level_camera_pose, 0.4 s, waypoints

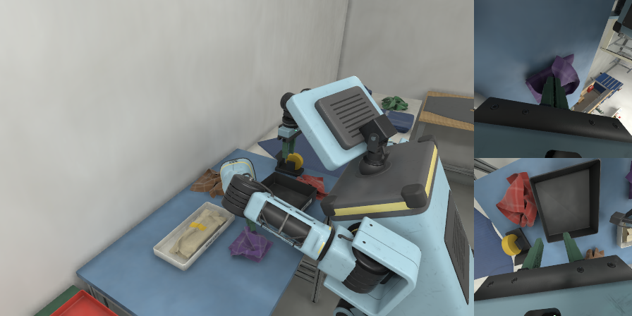R 202 619 1104, -1 100 -1, -62 -1 -79, 40. L 48 782 849, 20 77 -61, 45 -62 -64, 2. Base. Camera 821, 0 50 86, 100 1 0
R550655526499600499438499421040 L512696462520577439545438436002 B500500500

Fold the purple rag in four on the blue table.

R550655526500600499439499421040 L511694462514580442519440422003 B500501500
